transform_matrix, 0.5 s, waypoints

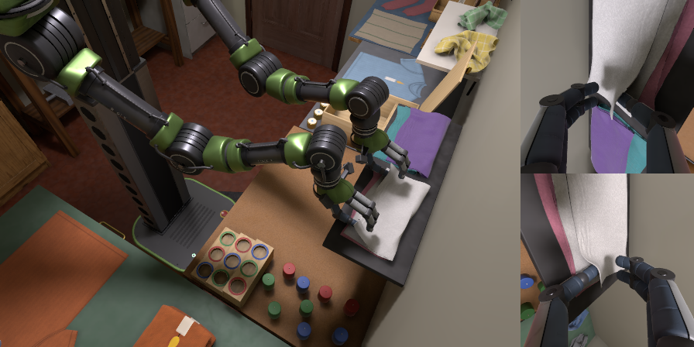R 804 -102 1158, 77 0 -64, 64 0 77, 25, tips 0 -21 145, 12 20 146, -12 20 146. L 820 81 1160, 76 0 -65, -65 1 -76, 25, tips 0 21 145, 12 -20 147, -12 -21 146. Base. Camera 807 -569 1909, -31 50 -81, 86 52 -1
right matrix: 0.000 0.644 0.765 0.804 1.000 0.002 -0.001 -0.102 -0.002 0.765 -0.644 1.158; gripper: 0.025; thumb: 0.000 -0.021 0.145; index: 0.012 0.020 0.146; middle: -0.012 0.020 0.146
left matrix: -0.004 -0.648 0.762 0.820 -1.000 0.006 0.000 0.081 -0.004 -0.762 -0.648 1.160; gripper: 0.025; thumb: 0.000 0.021 0.145; index: 0.012 -0.020 0.147; middle: -0.012 -0.021 0.146
base: 0.000 0.000 0.000

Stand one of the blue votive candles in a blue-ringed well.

right matrix: 0.000 0.644 0.765 0.799 1.000 0.002 -0.001 -0.101 -0.002 0.765 -0.644 1.164; thumb: 0.000 -0.022 0.146
left matrix: -0.003 -0.648 0.762 0.815 -1.000 0.005 0.000 0.081 -0.004 -0.762 -0.648 1.166; gripper: 0.024; middle: -0.012 -0.020 0.146
